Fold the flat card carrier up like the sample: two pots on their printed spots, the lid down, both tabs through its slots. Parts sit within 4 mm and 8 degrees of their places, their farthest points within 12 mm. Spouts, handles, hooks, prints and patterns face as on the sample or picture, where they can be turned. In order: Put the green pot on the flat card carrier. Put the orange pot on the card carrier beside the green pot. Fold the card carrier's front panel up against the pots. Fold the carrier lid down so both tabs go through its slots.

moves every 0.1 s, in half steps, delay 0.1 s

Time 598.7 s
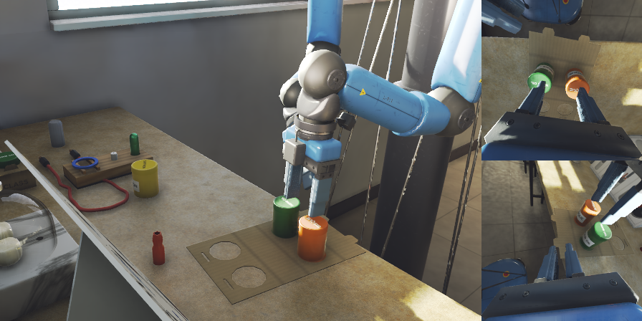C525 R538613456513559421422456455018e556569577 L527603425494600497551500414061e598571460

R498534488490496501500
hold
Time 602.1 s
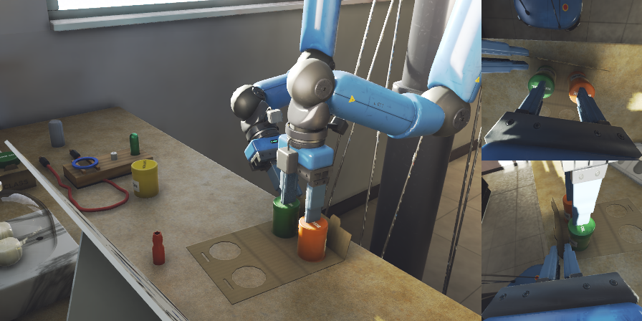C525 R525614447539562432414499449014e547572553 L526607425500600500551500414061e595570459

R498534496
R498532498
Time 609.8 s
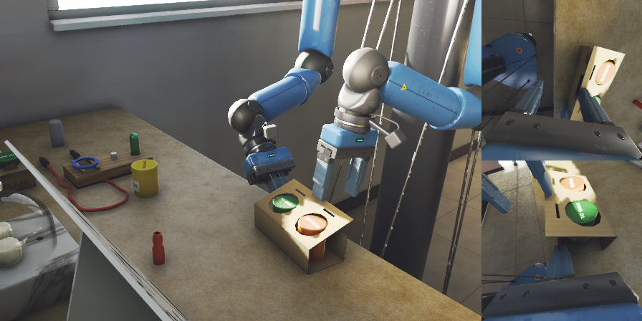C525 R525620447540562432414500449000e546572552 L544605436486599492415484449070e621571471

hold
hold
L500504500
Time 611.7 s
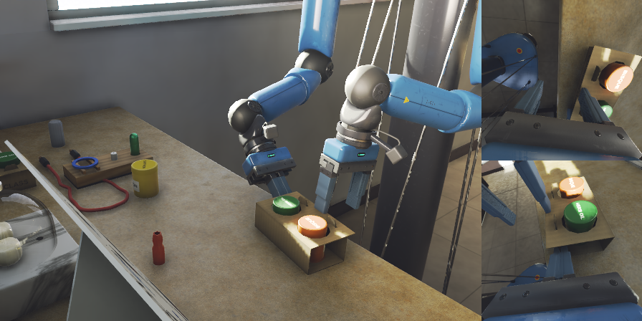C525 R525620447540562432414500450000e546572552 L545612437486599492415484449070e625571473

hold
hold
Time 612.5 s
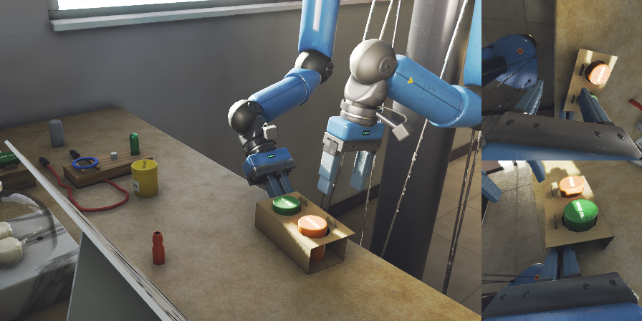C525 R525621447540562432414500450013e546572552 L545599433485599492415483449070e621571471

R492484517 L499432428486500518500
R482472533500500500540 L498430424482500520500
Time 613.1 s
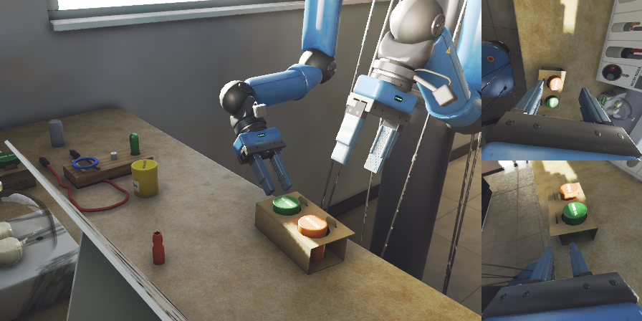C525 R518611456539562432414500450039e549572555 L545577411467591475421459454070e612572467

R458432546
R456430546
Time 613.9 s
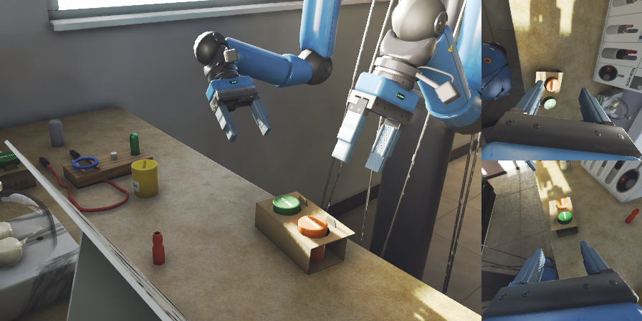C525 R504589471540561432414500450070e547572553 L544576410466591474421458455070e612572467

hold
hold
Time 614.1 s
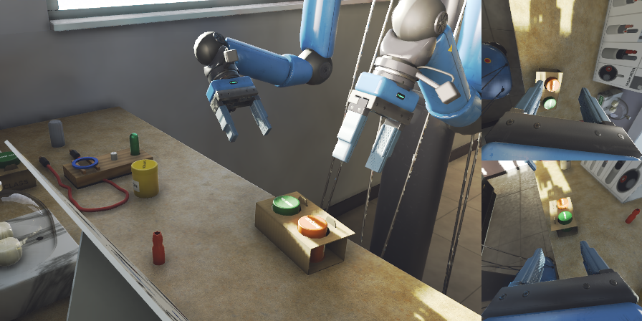C525 R505589471540561432414500450070e546572553 L545576410466591474421458455070e611572467

hold
hold
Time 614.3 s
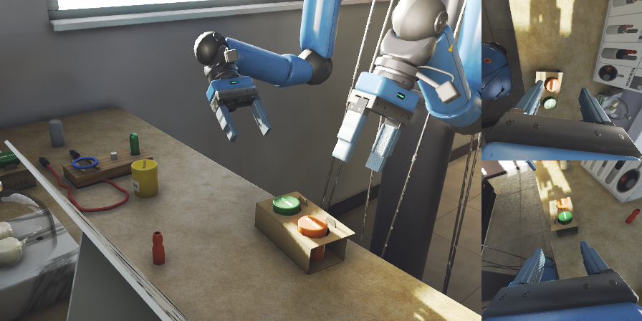C525 R505589471540561432414500450070e546572553 L545576410466591474421458455070e611572467

hold
hold
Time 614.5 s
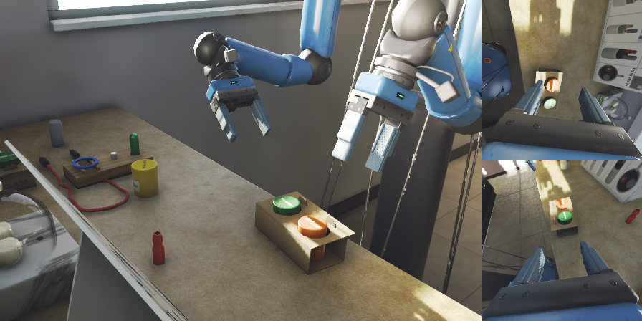C525 R504589471540561432414500450070e546572553 L544576410466591474421458455070e611572467

hold
hold
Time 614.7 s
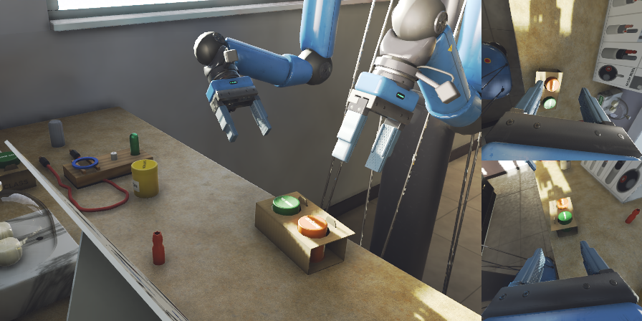C525 R504589471540561432414500450070e546572553 L544576410466591474421458455070e611572467

hold
hold
L500500500
done
